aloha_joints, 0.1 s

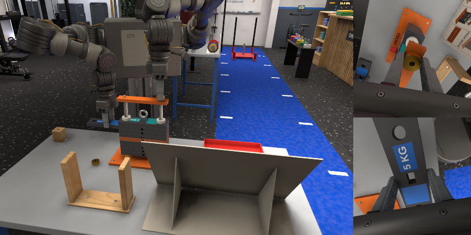R joints 103 22 -117 144 -67 -11 -42, 331 -188 86, 0 0 -100, -93 36 0, 50. L joints 123 -4 -116 78 -70 38 71, 546 10 281, 0 0 -100, 98 -17 0, 29. Torso joints 775. Base. Camera 1349 -108 591, -88 19 -44, 21 98 1
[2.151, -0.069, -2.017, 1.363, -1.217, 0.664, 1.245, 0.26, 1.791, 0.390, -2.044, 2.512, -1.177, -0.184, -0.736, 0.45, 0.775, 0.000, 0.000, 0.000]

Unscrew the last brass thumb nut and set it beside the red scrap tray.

[2.138, -0.070, -1.998, 1.349, -1.244, 0.653, 1.796, 0.18, 1.798, 0.391, -2.041, 2.514, -1.177, -0.176, -0.734, 0.36, 0.775, 0.000, 0.000, 0.000]
